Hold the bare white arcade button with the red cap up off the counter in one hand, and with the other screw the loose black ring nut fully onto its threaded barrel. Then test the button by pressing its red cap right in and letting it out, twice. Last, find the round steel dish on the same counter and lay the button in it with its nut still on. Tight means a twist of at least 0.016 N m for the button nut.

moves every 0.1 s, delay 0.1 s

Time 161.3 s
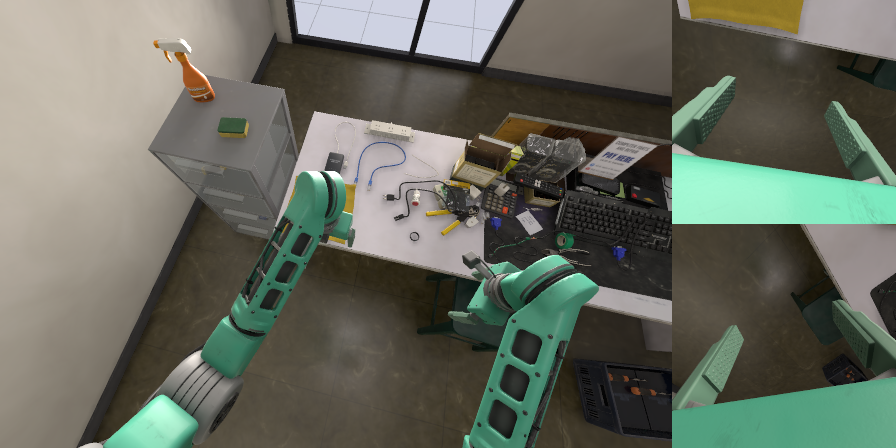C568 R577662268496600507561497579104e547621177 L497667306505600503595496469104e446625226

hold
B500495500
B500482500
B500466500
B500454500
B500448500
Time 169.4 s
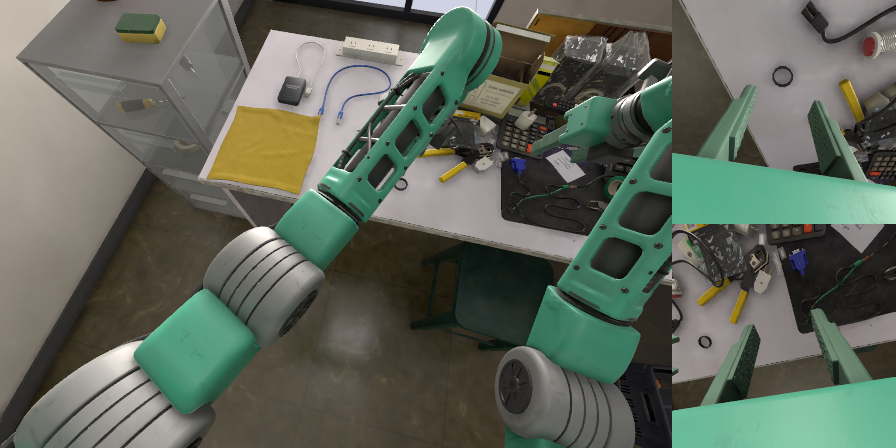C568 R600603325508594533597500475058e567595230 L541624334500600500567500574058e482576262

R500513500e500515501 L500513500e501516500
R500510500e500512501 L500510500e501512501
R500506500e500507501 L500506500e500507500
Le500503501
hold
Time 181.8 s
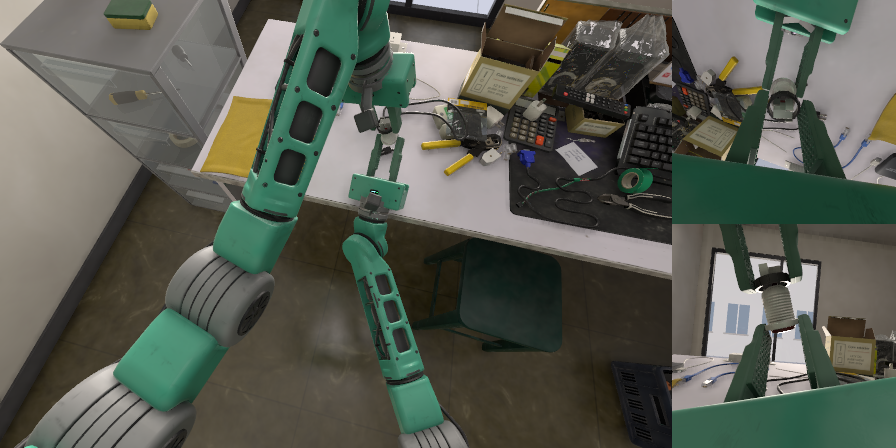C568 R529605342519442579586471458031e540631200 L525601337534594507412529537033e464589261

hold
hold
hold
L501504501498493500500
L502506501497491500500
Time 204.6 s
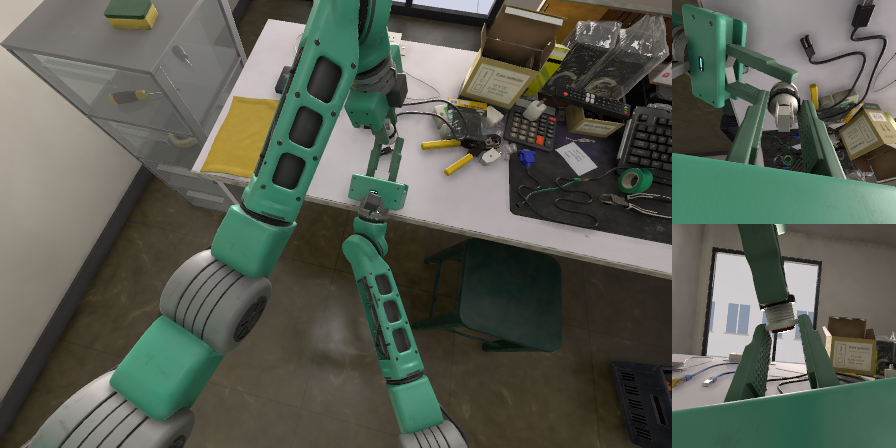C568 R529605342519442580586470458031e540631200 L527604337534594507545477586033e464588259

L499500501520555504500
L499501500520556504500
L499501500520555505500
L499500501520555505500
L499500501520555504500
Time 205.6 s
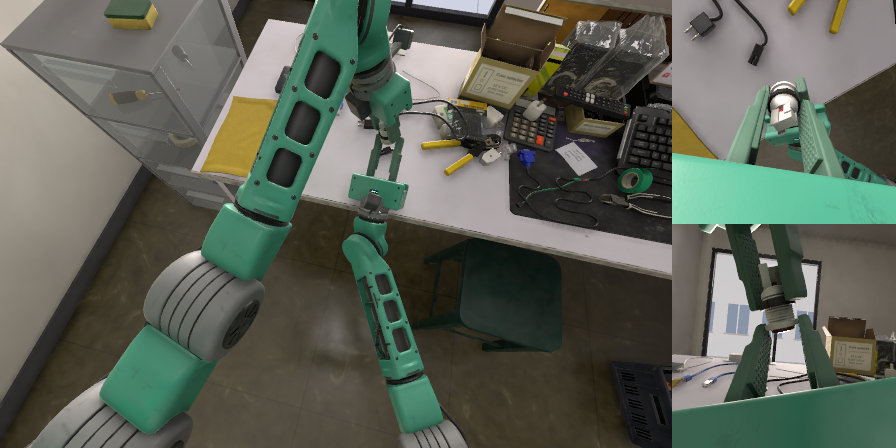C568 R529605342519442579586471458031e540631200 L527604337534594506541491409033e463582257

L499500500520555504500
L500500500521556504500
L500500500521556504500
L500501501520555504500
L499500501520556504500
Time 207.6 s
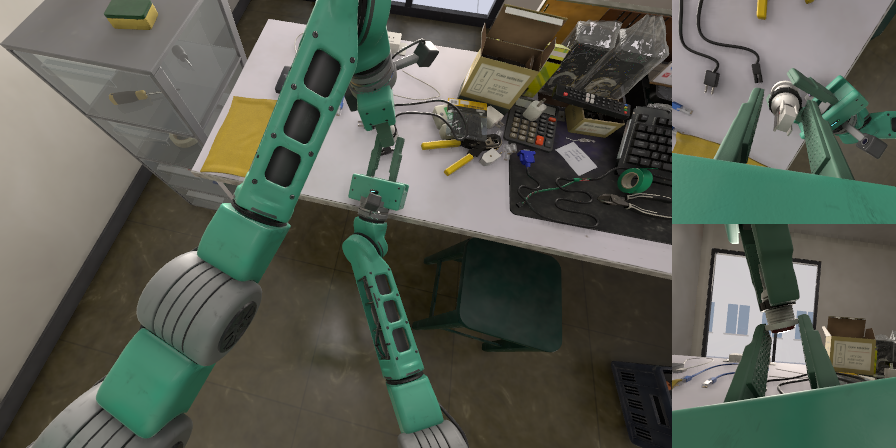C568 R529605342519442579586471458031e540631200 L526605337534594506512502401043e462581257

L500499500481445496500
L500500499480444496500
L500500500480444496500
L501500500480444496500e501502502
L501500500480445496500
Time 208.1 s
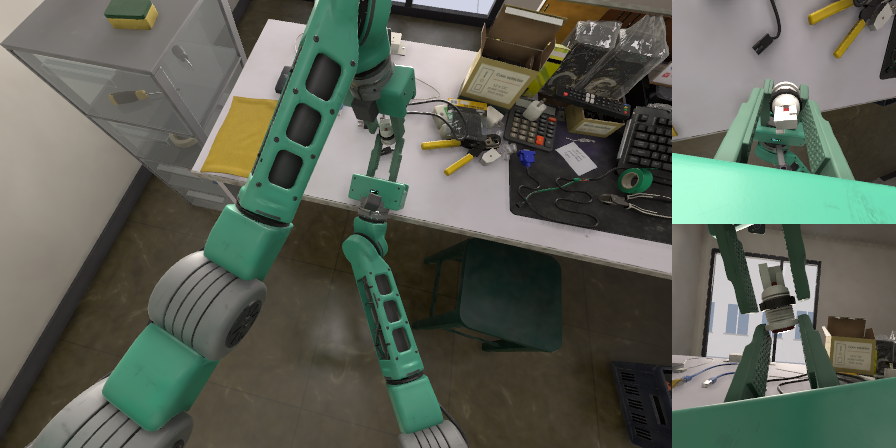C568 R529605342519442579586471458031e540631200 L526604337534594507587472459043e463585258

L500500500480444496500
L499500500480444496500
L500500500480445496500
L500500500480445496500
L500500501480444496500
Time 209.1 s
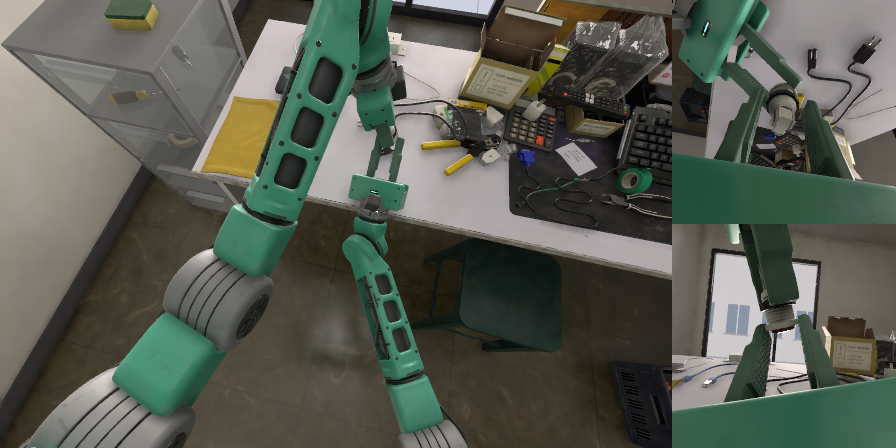C568 R529605342519442579586471458031e540631200 L526605337534594507489497599043e464589260

L500500500480444496500
L500500500480445496500
L500500500480445496483
L500500500480445496500
L500500500482448496500
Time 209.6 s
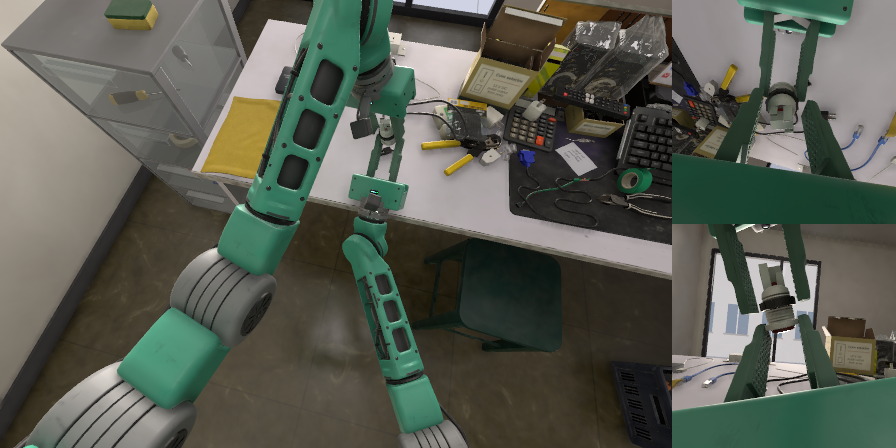C568 R529605342519442579586471458031e540631200 L526605337534594507410530532043e465591261

L500500500488466498500
hold
L500500501499498500500
hold
L499500500500500500492
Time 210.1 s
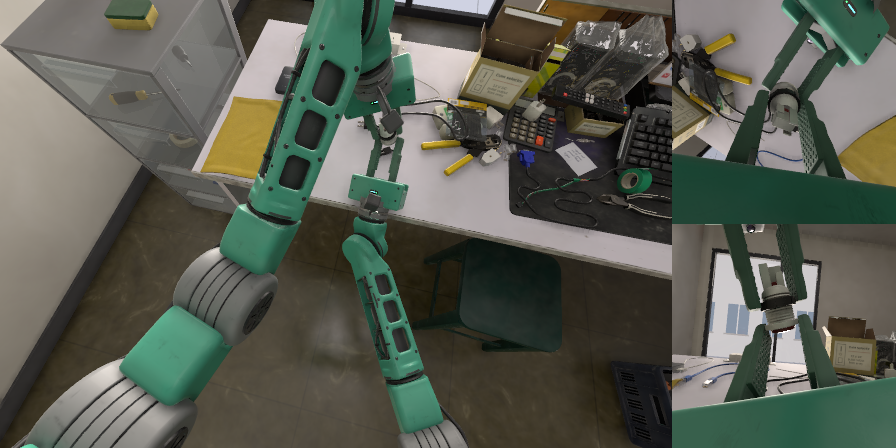C568 R529605342519442579586471458031e540631200 L527605337534594507406534501033e465592261

L499500500
hold
hold
L499500501508522502500
L499500500516544503500
L499500500520555504500
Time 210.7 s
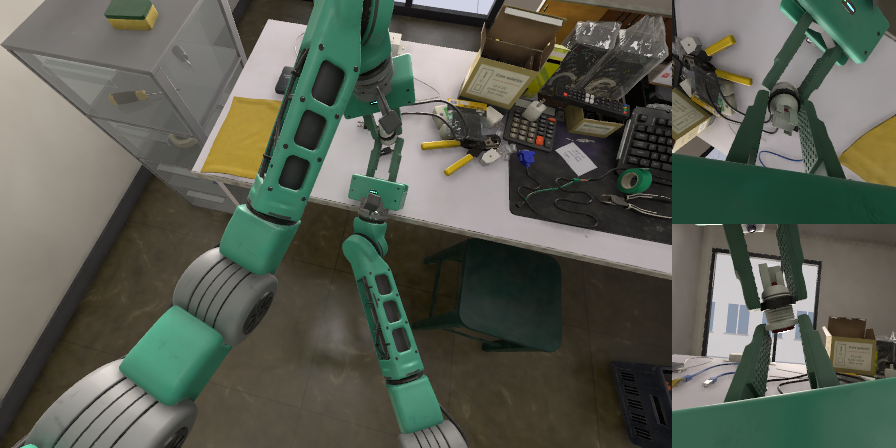C568 R529605342519442579586471458031e540631200 L527605337534594507406533511033e465592261

L499500500520556504500
L500500500520557505500
L500500501520557505500
L499500501520556504500
Re500501500 L499500500520557504500e497494496
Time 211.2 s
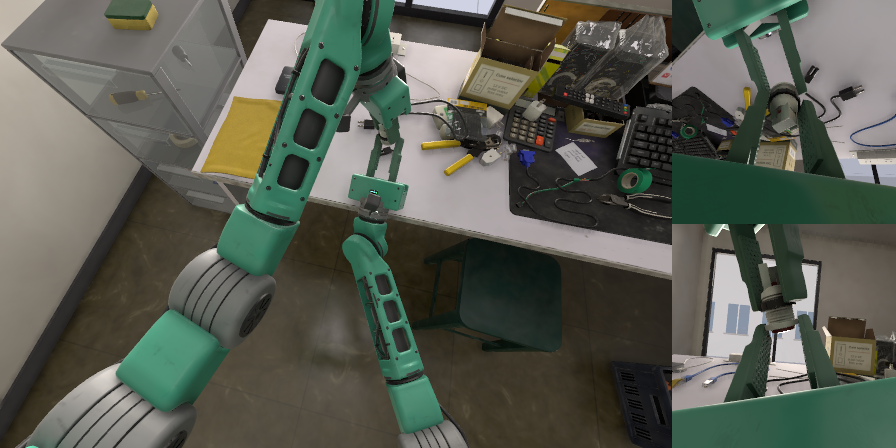C568 R529605342519442580586471458031e540631200 L527605337533594507468505595033e464590260

L499501500520556504500
L499500500520556504500
L499500501520557504500
L499500501521557504500
L499500501521556504500
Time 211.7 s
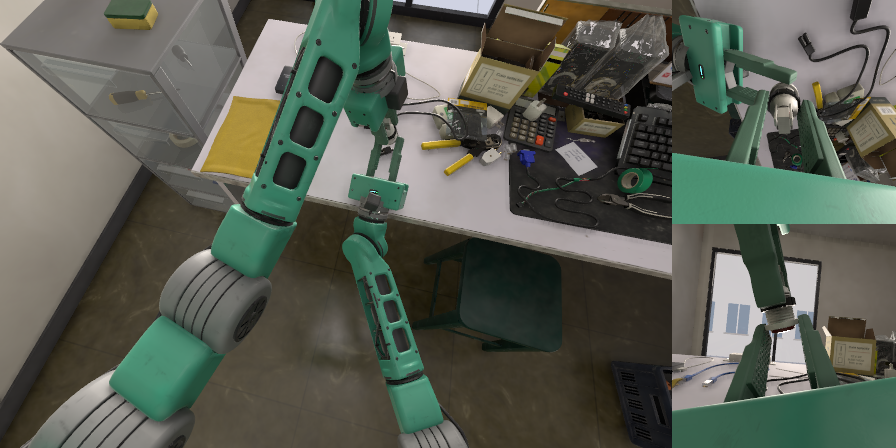C568 R529605342519442580586471458031e540631200 L527605337534594506552475582033e464587259

L499501500520556505500
L499500500520556505500
L499500501520555504500
L499500501520555504500
L499501501520556504500
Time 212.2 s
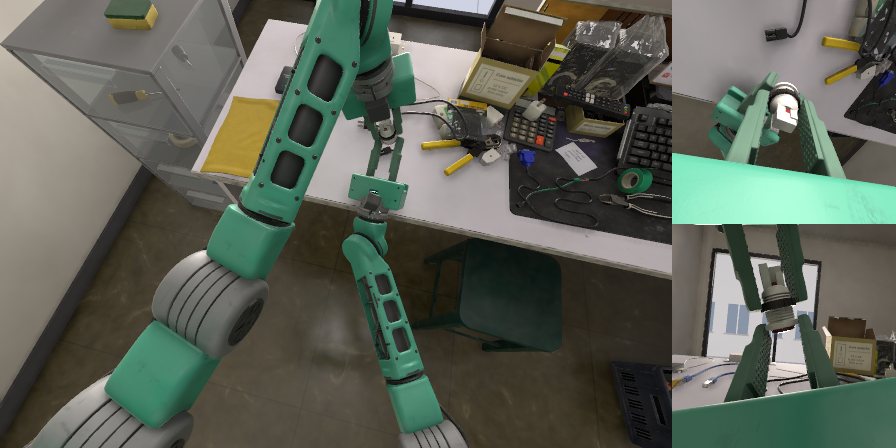C568 R529605342519442579586471458031e540631200 L527605337534594506594467491033e463585258

L499501501521557504500
L499500500521557504500
L499500500521556504500
L500501500520555505500
Re500500501 L500501501520556505500e499490497
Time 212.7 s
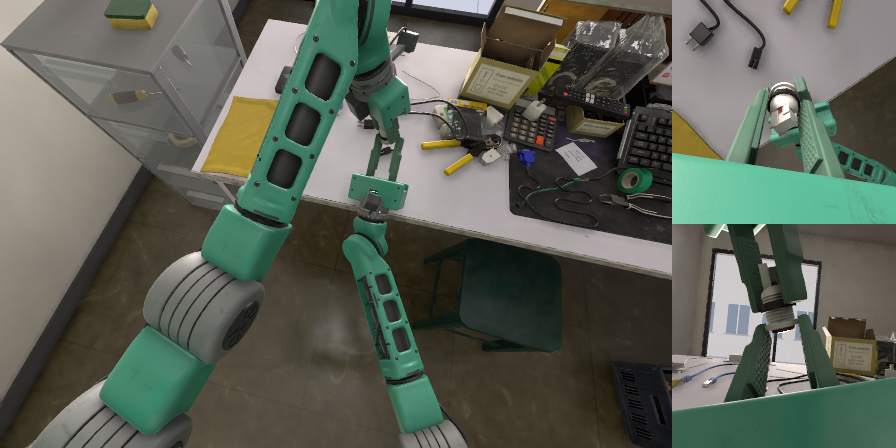C568 R529605342519442579586471458031e540631200 L527605337534594507542491410033e463583257

L500500501520556504500
L499500501520556504500
L499501500520556504500
L499501500520556504500
L499500500519552504510
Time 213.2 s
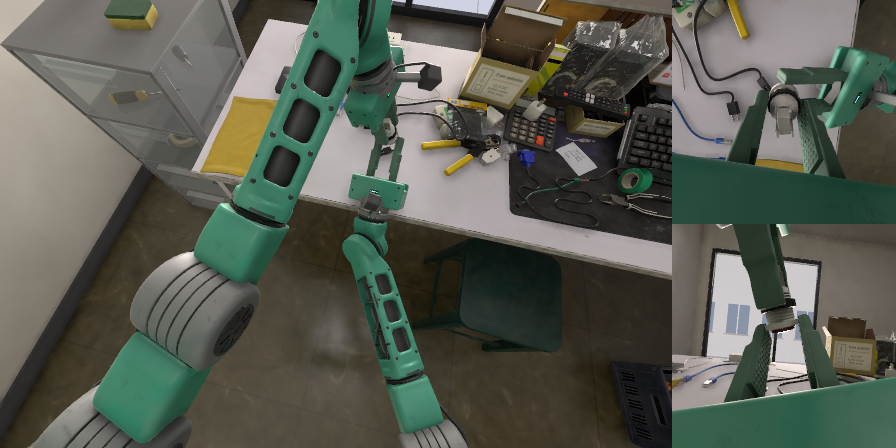C568 R529605342519442579586471458031e540631200 L527605337534594507448524418033e462579256

L499500500513534503500
L500500500505514501500
hold
L500500500500500500500
hold
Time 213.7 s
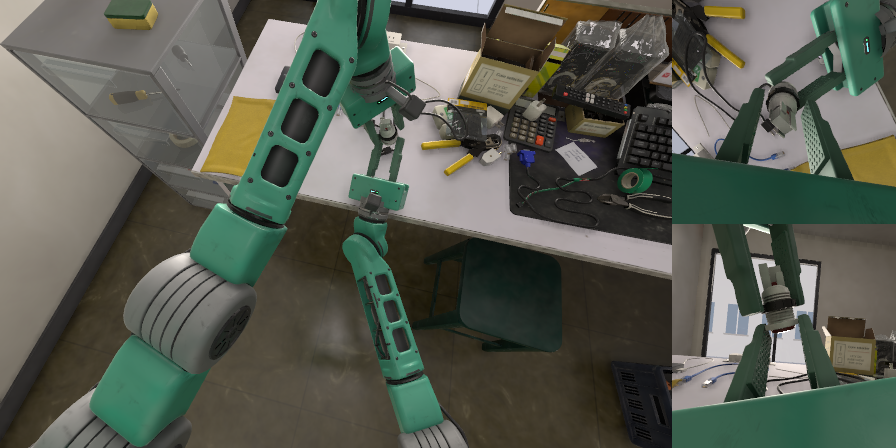C568 R529605342519442579586471458031e540631200 L527605337534594507415534459043e462578256

L500500500499496500500
L500500500492478499500
L501500500485458497500
L501499500481447496500
L500499500480444496500
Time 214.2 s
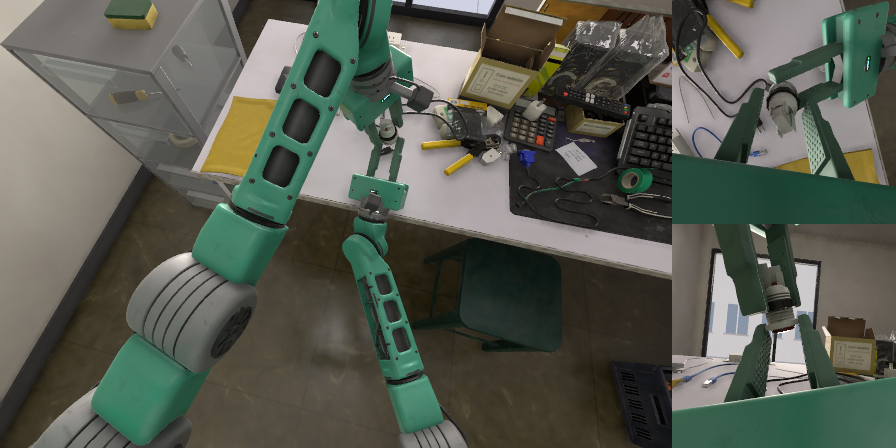C568 R529605342519442579586471458031e540631200 L527605337533594507438527426043e462580256

L499500500480444496500
L500501500480445496500
L500500500480444496500
L500500500480444496500
L500500500481444496500
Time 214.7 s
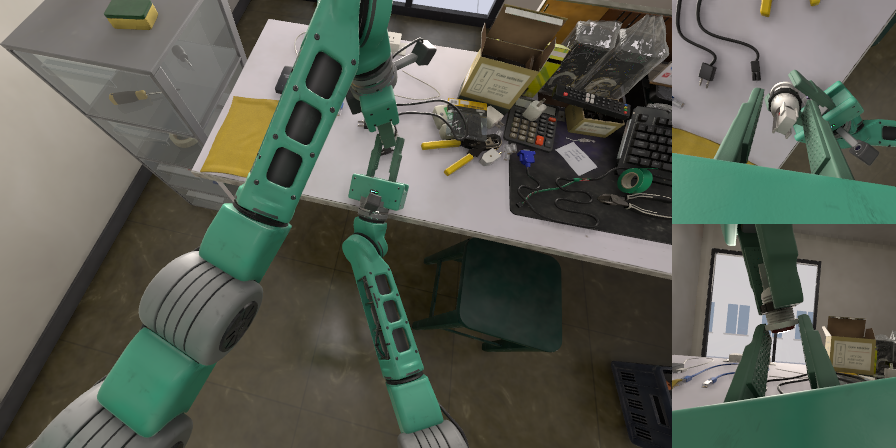C568 R529605342519442579586471458031e540631200 L527605337533594506521499402043e463582257

L500500500481445496500
L500500500480444496500
L500500500480444496500e500502502
L500500500480444496500
L500500500480444496500
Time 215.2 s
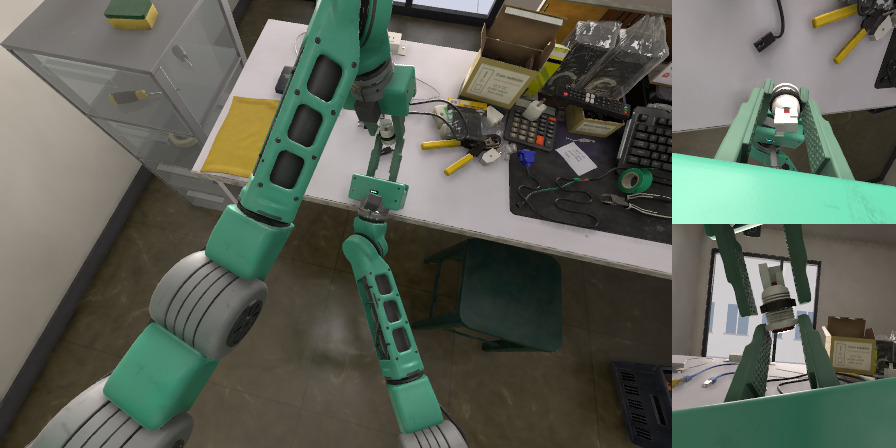C568 R529605342519442579586471458031e540631200 L527605337534594507590470468043e463585258

L500500500480444496500
L500500500480445496500
L500499500480444496500
L500500500480444496500
L500500500481445496500
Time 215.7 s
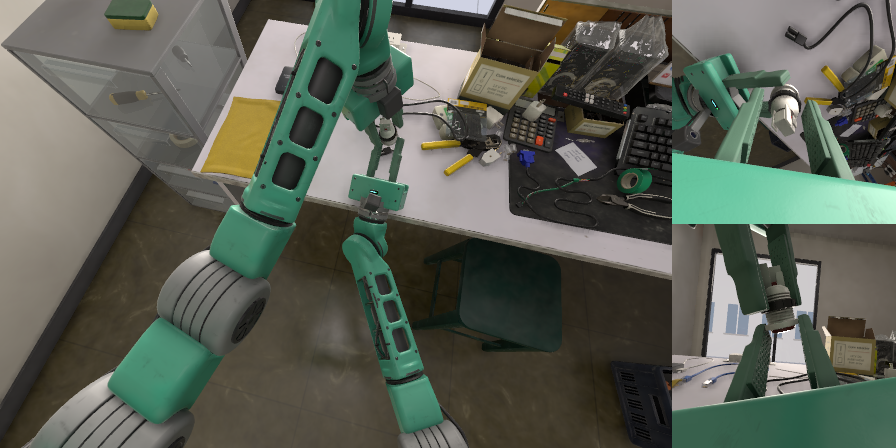C568 R529605342519442579586471458031e540631200 L527605337534594506569471566043e464587259

L500501500480444496500
L500500500480444496500
L500499500480445496500
L500500500480444496500
L500500500480445496500
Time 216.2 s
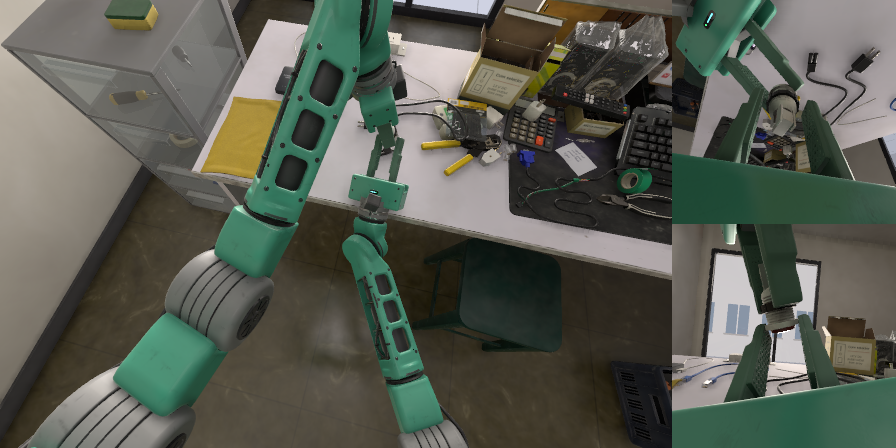C568 R529605342519442579586471458031e540631200 L527605337534594507479500598043e464590260

L501500500480444496500
L500500500480445496483
L500500500480444496500
L500500501482448496500
L500500500488467498500
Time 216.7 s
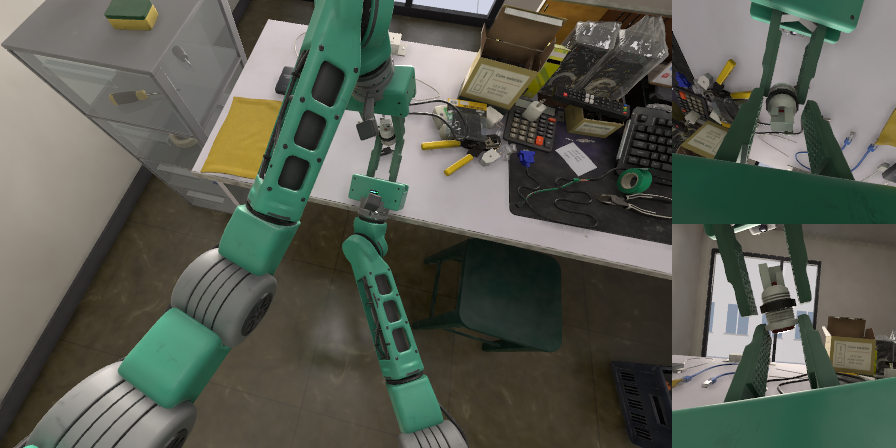C568 R529605342519442579586471458031e540631200 L527605337534594507410530532043e465592261

L500500500495486499500
hold
hold
L499500500500501500492
hold
hold
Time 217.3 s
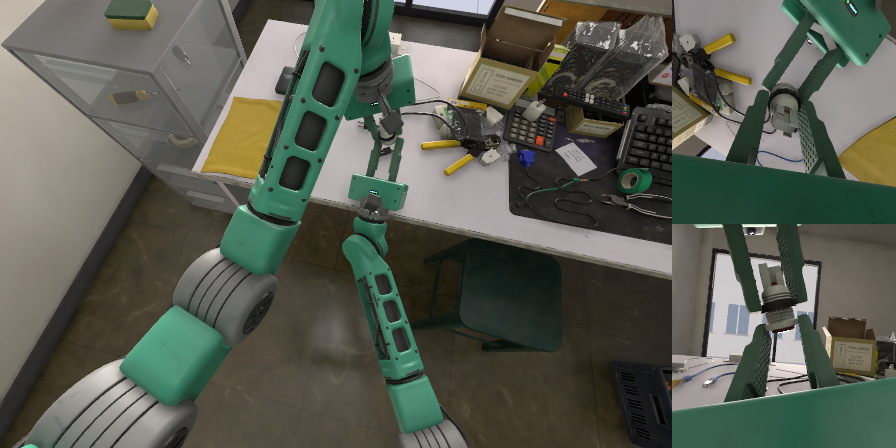C568 R529605342519442579586471458031e540631200 L527605337534594507406534500033e465592261

L499500500508522502500
L500500500516544503500
L500500500520555504500
L499500500520556504500
L499500500520556504500
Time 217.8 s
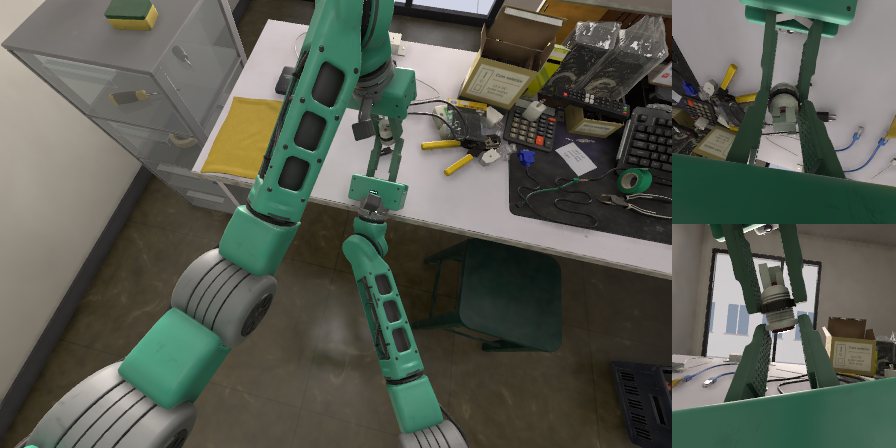C568 R529605342519442579586471458031e540631200 L527605337534594507423524559033e465592261

L499500501520555504500
Re500501500 L499500501520556504500e498492497
L499500500520555505500
L499500500520556504500
L499500500520556504500
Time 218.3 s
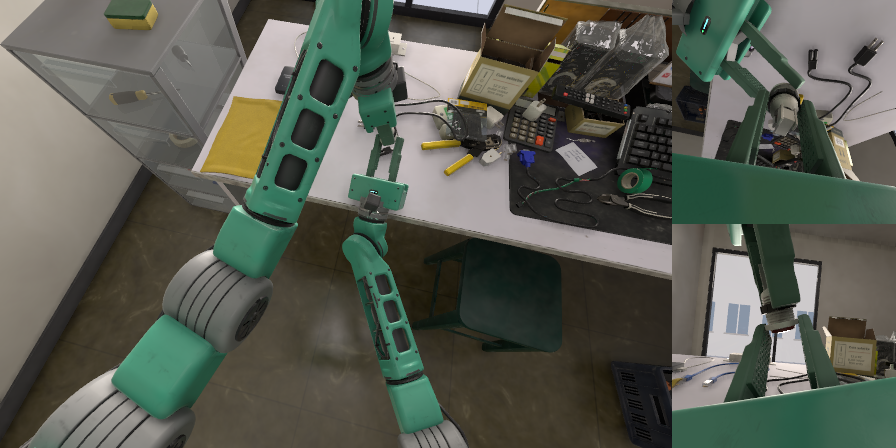C568 R529605342519442579586471458031e540631200 L527605337534594507506490599033e464589260

L499500501520556504500
L499500501520555505500
L499500501520556505500
L499500501520556504500
L499500501520555504500
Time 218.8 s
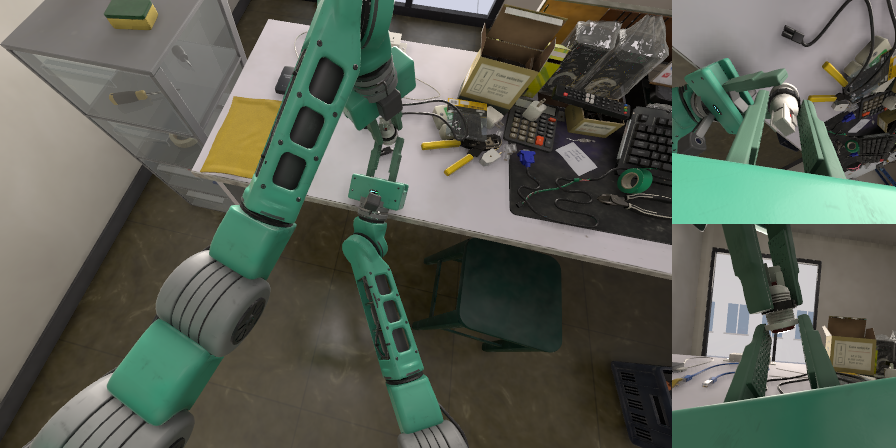C568 R529605342519442580586471458031e540631200 L527605337534594506585467541033e464587259

L499500501521556504500
L499500501521556504500
L499500501520556504500
L499500501520556504500
L499500501521556504500
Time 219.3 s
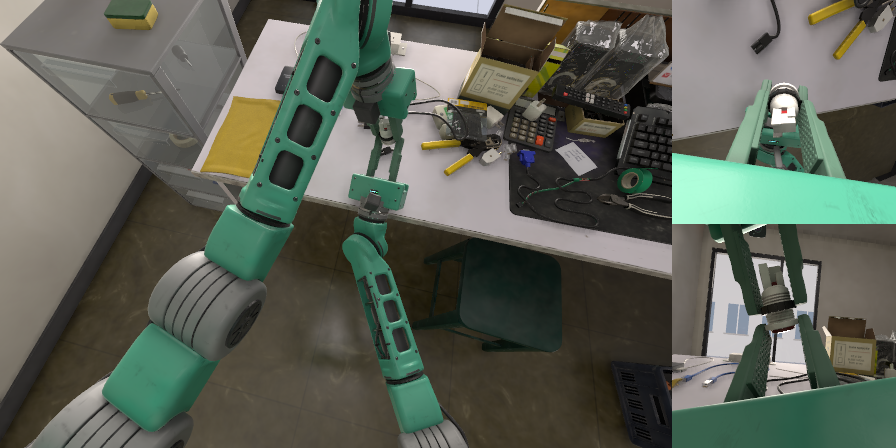C568 R529605342519442580586471458031e540631200 L527606337534594506572478434033e463584258

L499500501521556504500
L499500500520556504500
L499499501520556504500
L500499501520555504500
L500500501520555504500
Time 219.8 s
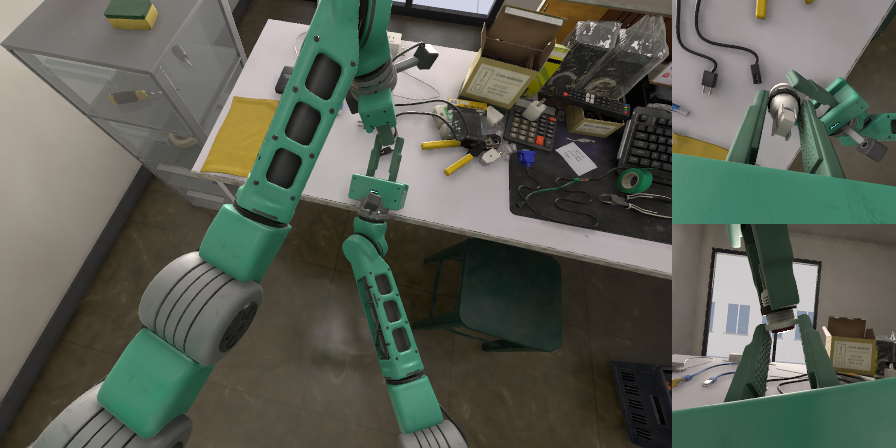C568 R529605342519442579586471458031e540631200 L527606337534594506493509401033e463582257

L500500500520555504500
Re500500499 L499500500520555504500e498492496
L499500500519552504510
L499500500513534503500
L500500500505514501500
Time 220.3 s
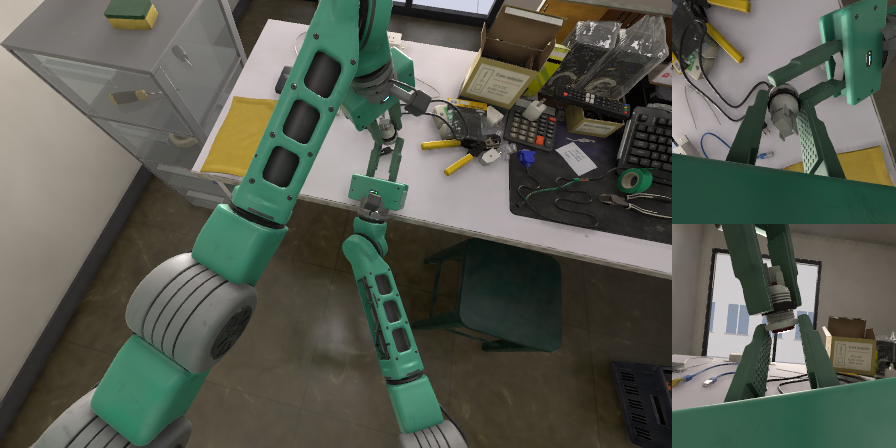C568 R529605342519442579586471458031e540631200 L527606337534594507416533457033e462578256

hold
hold
hold
L500500500499496500500
L500500500492478498500
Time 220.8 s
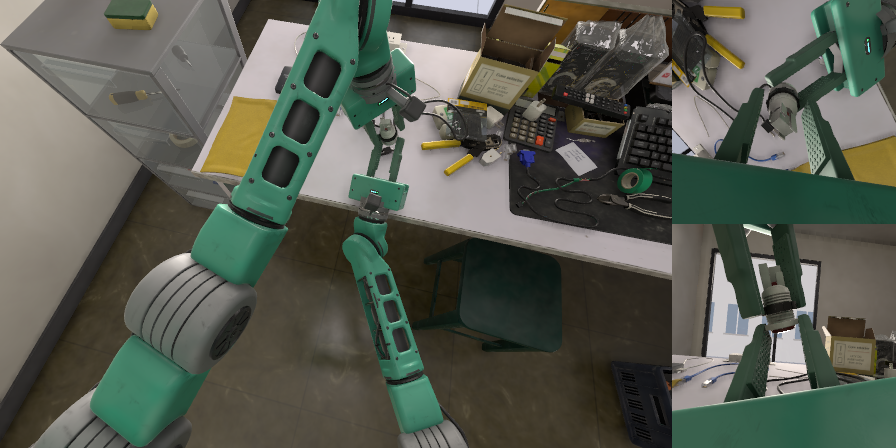C568 R529605342519442579586471458031e540631200 L527606337534594507416533457043e462578256

L500500500485458497500
L500499500481447496500
L500499500480445496500
L500500500480444496500
L500500500480444496500
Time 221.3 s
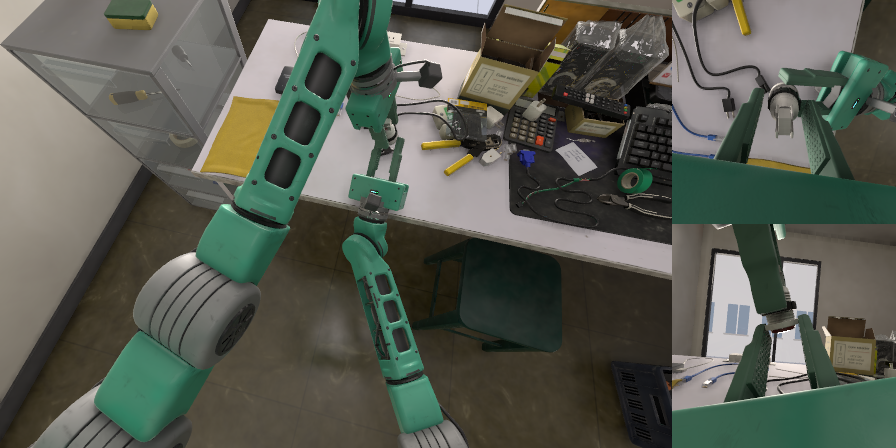C568 R529605342519442579586471458031e540631200 L527606337534594507472516405043e462580256

L500500500480445496500
L500500500480445496500
L500500500480444496500
L500500500480444496500
L500500500480444496500
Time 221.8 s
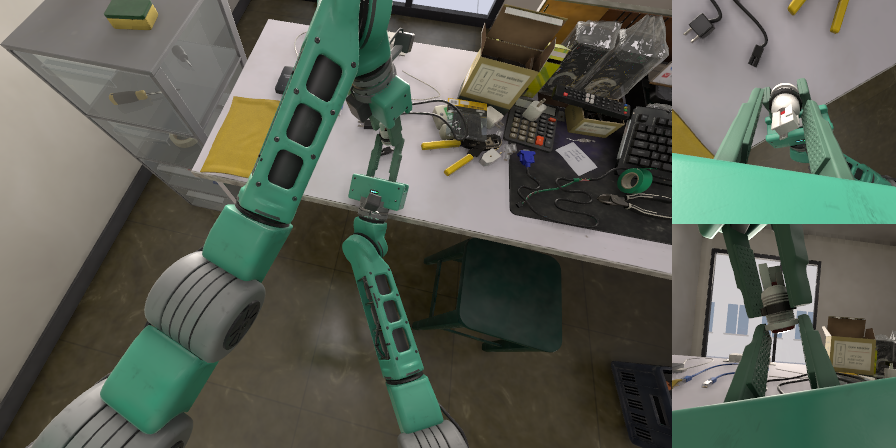C568 R529605342519442579586471458031e540631200 L527606337534594507564482425043e463584258

L500500500480444496500
L500500500480445496500
L500500500480444496500
L500500501480444497500
L500500500480444496500
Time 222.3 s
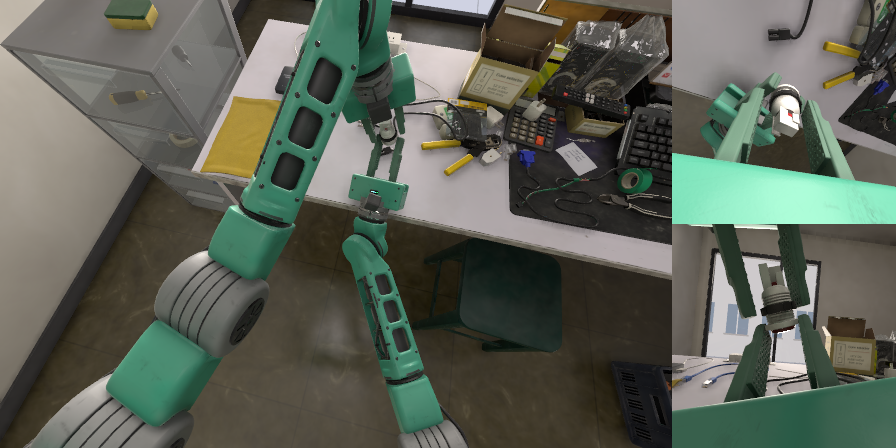C568 R529605342519442579586471458031e540631200 L527606338534594507592465520043e463587259

L500500500480445496500
L500501500480445496500
L500500500480444496500
L500499500480444496500
L500500500480444496500
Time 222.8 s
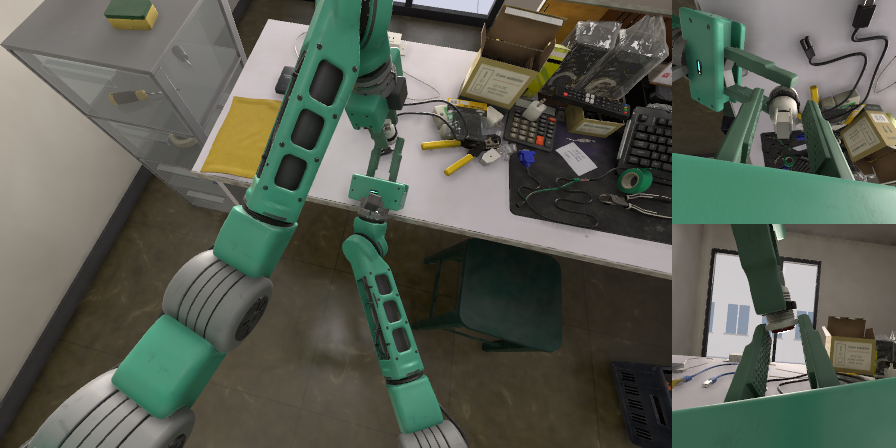C568 R529605342519442579586471458031e540631200 L527605337534594507518487598043e464589260

L500500500480445496500
L500500500480445496500
L500499500480444496500
L500501500480445496500
L500500500480445496483
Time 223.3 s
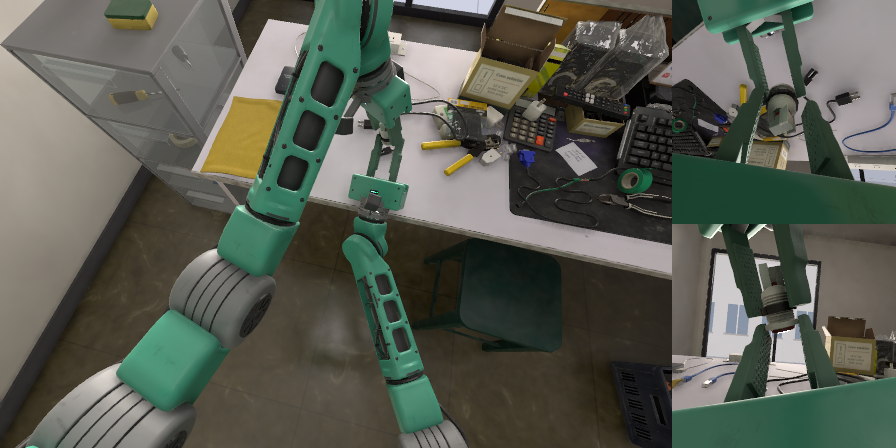C568 R529605342519442579586471458031e540631200 L527605338534594507436517575043e465591261

L500500500480444496500
L500500500481447496500
L500501500488466498500
L500500500495487499500
hold
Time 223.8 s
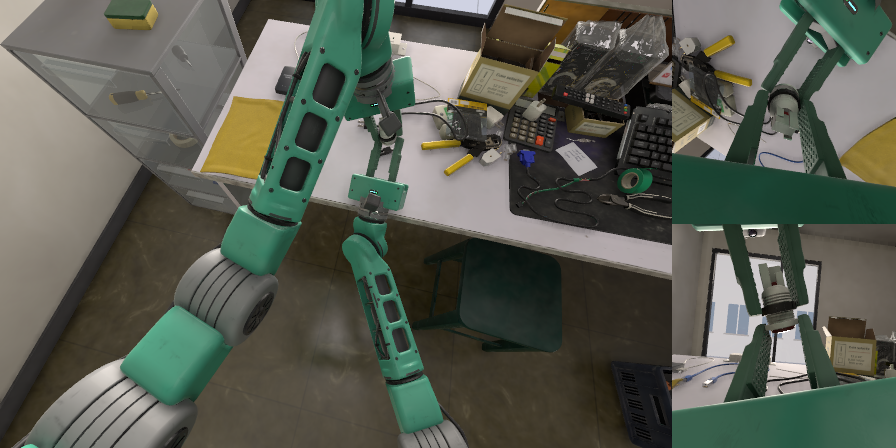C568 R529605342519442579586471458031e540631200 L527606337534594507406534501033e465592261

L499499501500500500500
L499499501501500500492
hold
hold
L499500500508523502500
Re500500499 L499500501516544504500e499493498
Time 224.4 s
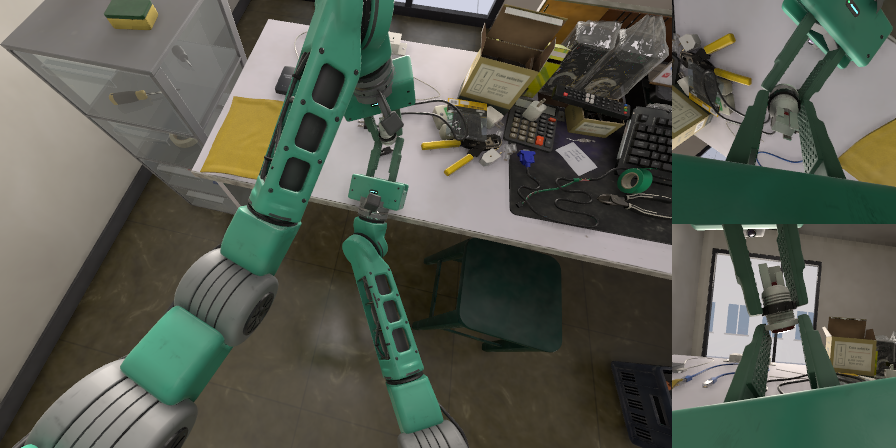C568 R529605342519442579586471458031e540631200 L527606337534594507406534500033e465593261

L499500501520555504500
L499500500520557504500
L499500500521557504500
L499500501521557504500
L499500501520556505500
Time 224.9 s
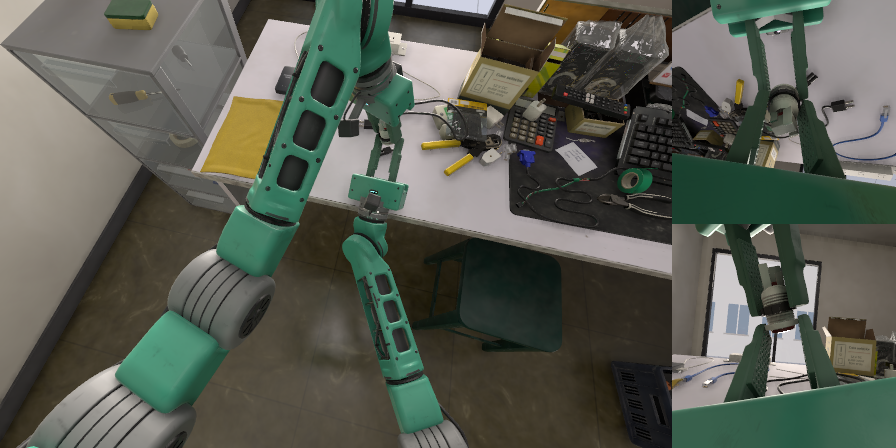C568 R529605342519442579586471458031e540631200 L527606337534594507442515580033e464590260

L499500501520556505500
L499500501521556504500
L499500500521557504500
L499501500520557504500
L499500501520557505500
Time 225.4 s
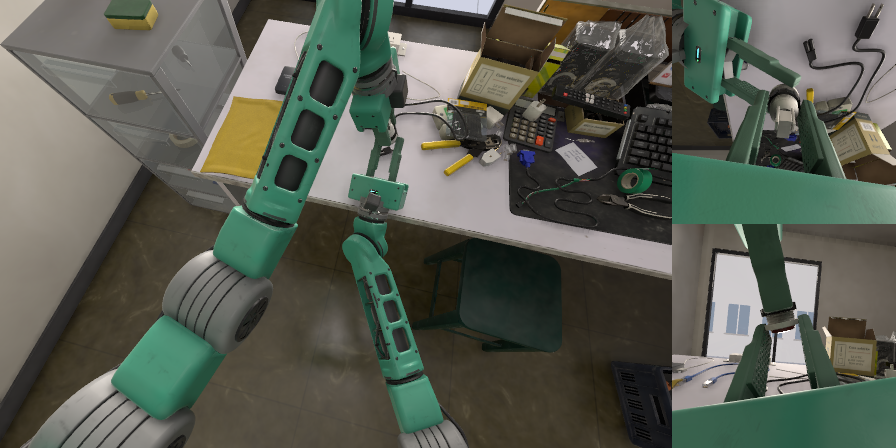C568 R529605342519442579586471458031e540631200 L527606337534594507535481592033e464589259

L499500501521557505500
L499500501521556504500
L499501500520556504500
L499500500521557504500
L499500501521558504500
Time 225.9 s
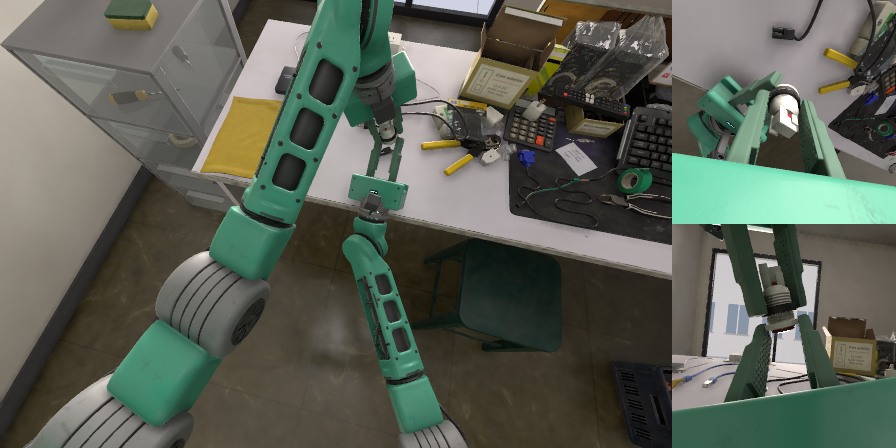C568 R529605342519442579586471458031e540631200 L527606337534594506593466513033e464586259

L499500501520557504500
L499500501521557504500
L499500501521556504500
Re500500499 L499500500520556504500e498491497
L499500501521557505500
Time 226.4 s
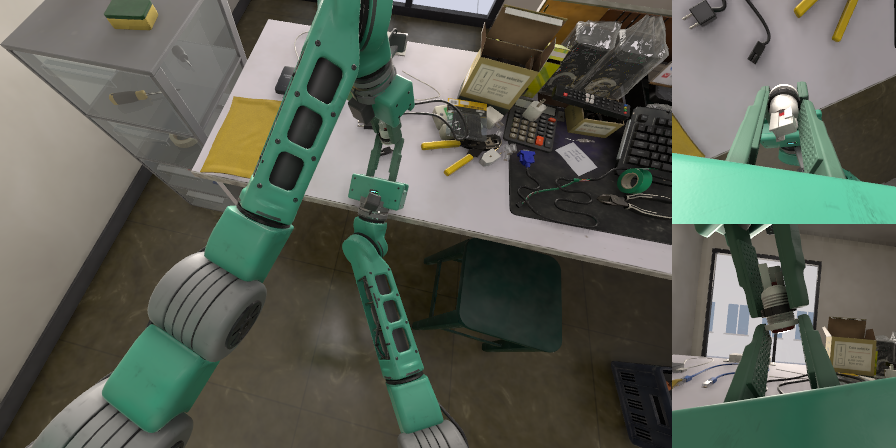C568 R529605342519442579586471458031e540631200 L527606337534594507559484421033e463584258

L499500501521557504500
L499500501521557504500
L499500500520556504500
L499500500520556505500
L499500501520557505500
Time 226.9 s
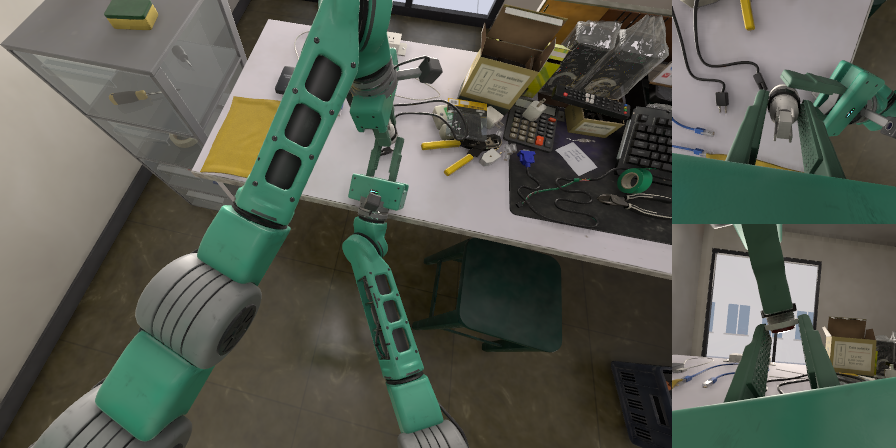C568 R529605342519442579586471458031e540631200 L527606337534594507457522412033e462580256

L499500501519554504510
L499500501513535502500
hold
hold
hold
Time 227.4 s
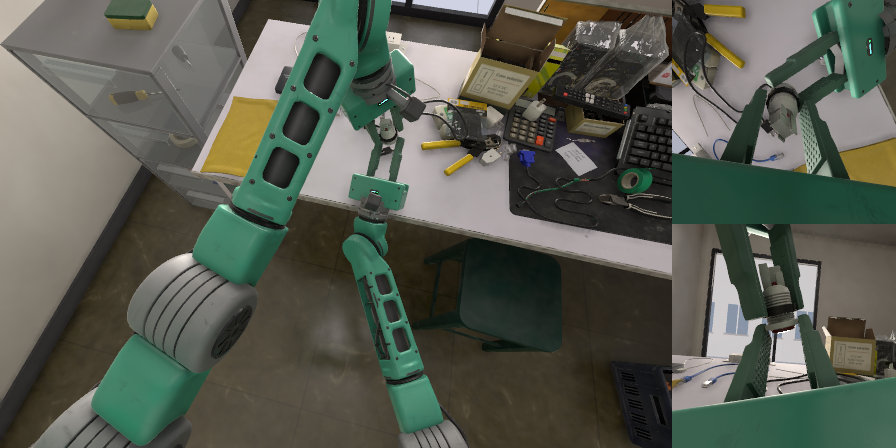C568 R529605342519442579586471458031e540631200 L527606338534594507416534458041e462579256

hold
L500500500499497500500
L500500500492479499500
L500500500485458497500
L500500500481447496500
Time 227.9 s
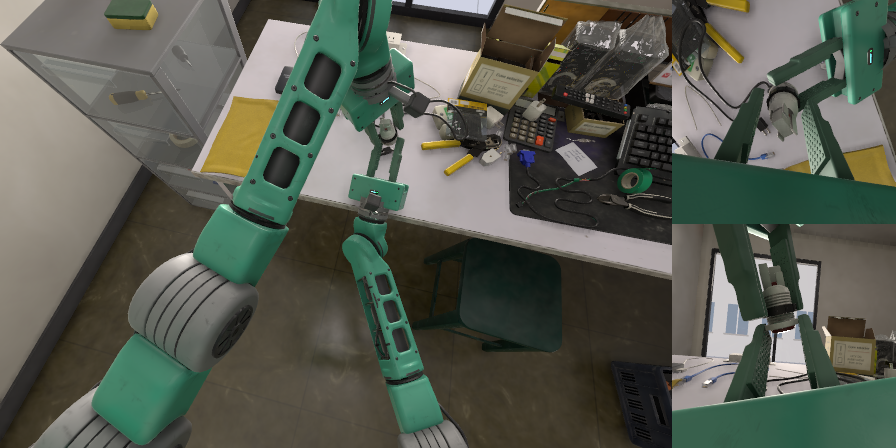C568 R529605342519442579586471458031e540631200 L527606338534594507425531441043e462579256

L500500499480444496500
L500500500480445496500
L500500500480445496500
L500501500480444496500
L500500500480444496500
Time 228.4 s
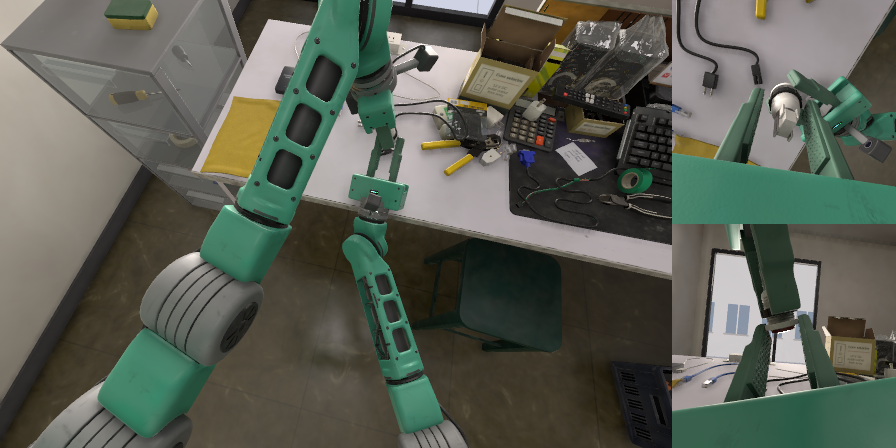C568 R529605342519442579586471458031e540631200 L527606338534594507512503401043e463582257

L501500500480445496500
L500500500480445496500
L500499500481445496500
L500500500480444496500
L500500500480445496500e501502502
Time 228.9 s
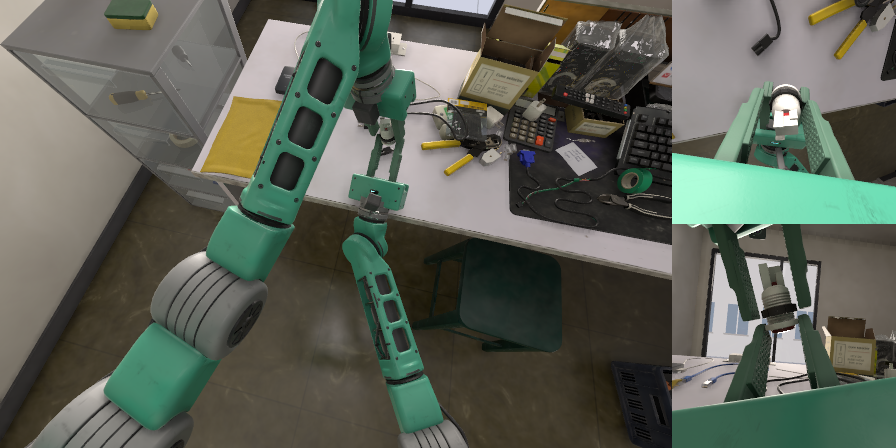C568 R529605342519442579586471458031e540631200 L527606338534594507587472459043e463585258

L500501500480445496500
L500499500480444496500
L500500500480445496500
L500499500480444496500
L500500500480444496500
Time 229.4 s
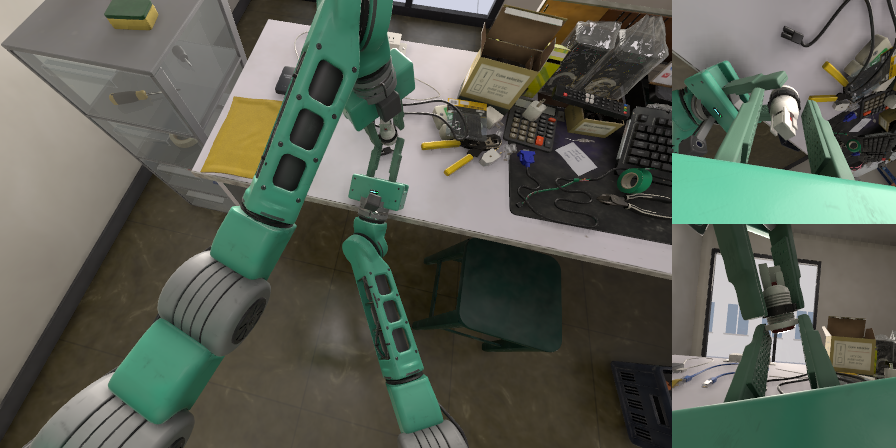C568 R529605342519442579586471458031e540631200 L527606338534594507575468558043e464588259

L500501500480444496500
L500501500480445496500
L500500500480445496500
L500499500480444496500
L500500500480445496500
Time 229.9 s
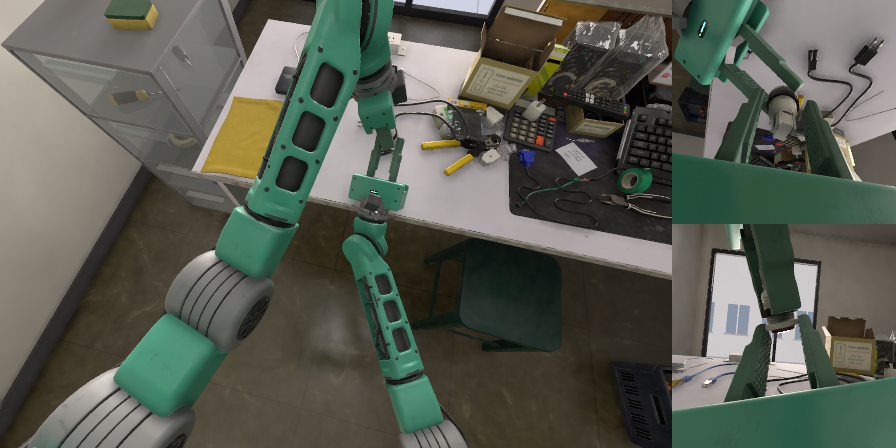C568 R529605342519442579586471458031e540631200 L527606338534594507479500598043e464590260

L500500500480445496500
L500500500480445496500
L500500500480444496483
L500501500480444496500
L500499500481448496500
